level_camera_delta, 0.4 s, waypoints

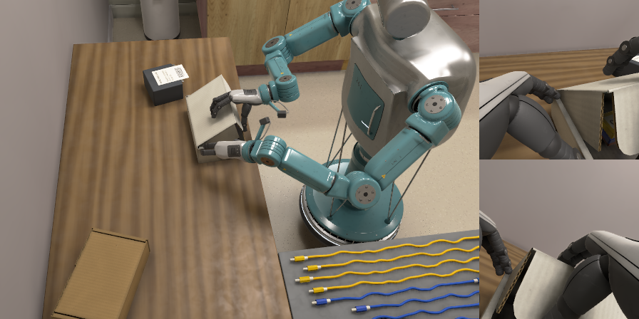R 9 1031 969, -58 77 -26, -81 -58 6, 96, tips 17 -34 112, 21 79 125, 4 80 126. L 12 1078 894, -14 74 66, 98 2 20, 96, tips 14 11 123, 22 -102 125, 4 -106 125. Base. Camera 1940, 5 79 62, 100 -6 0

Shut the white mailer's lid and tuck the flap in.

R491500504500493500498t490503501i500500500m500500500 L503515501500500493492t501503499i493512502m499500500 B500500500
